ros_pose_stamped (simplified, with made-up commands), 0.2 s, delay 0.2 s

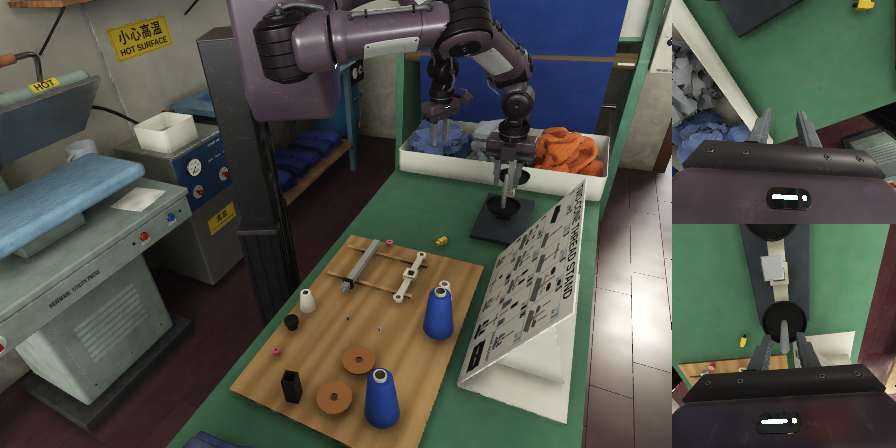R 548 -11 181, 0 -1 -100, 91 -42 1, 35. L 408 219 201, 0 0 -100, -81 -59 0, 36. Base. Camera 235 -1002 756, -11 81 -57, 99 7 -9
right_pose: {position: {x: 0.5484, y: -0.0110, z: 0.1809}, orientation: {x: 0.842, y: 0.539, z: -0.001, w: 0.004}}
right_gripper: {position: 0.0353}
left_pose: {position: {x: 0.4077, y: 0.2195, z: 0.2007}, orientation: {x: -0.892, y: 0.451, z: 0.001, w: 0.001}}
left_gripper: {position: 0.0355}
base: {forward: 0.0000, left: 0.0000, turn_left: 0.000}

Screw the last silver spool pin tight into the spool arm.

right_pose: {position: {x: 0.5491, y: -0.0117, z: 0.1815}, orientation: {x: 0.533, y: 0.846, z: 0.000, w: 0.004}}
right_gripper: {position: 0.0003}
left_pose: {position: {x: 0.4077, y: 0.2195, z: 0.2011}, orientation: {x: -0.892, y: 0.451, z: 0.000, w: 0.001}}
